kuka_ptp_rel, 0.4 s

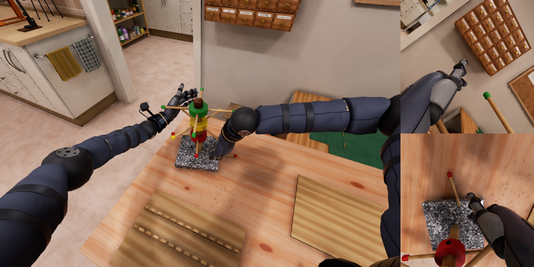R joints 88 47 -105 116 -117 57 48, 545 -130 154, 77 44 -47, -40 -23 -88, 0, tips 56 104 75, 21 106 124, 4 106 125, -12 107 121, -29 104 102. L joints 70 5 -109 35 -122 -46 -57, 703 -91 216, -10 -98 15, -99 9 -10, 0, tips 56 -104 75, 21 -106 124, 4 -106 126, -12 -107 122, -32 -102 104. Torso joints 668. Base. Head -10 47. Camera 128 -14 640, 67 -11 -73, -17 -99 0

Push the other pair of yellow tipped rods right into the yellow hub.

R: PTP_REL {A1 0.06, A2 -0.88, A3 0.31, A4 -0.95, A5 0.49, A6 0.13, A7 -0.22}
L: PTP_REL {A1 0.07, A2 1.56, A3 0.93, A4 3.57, A5 0.69, A6 1.28, A7 -2.36}
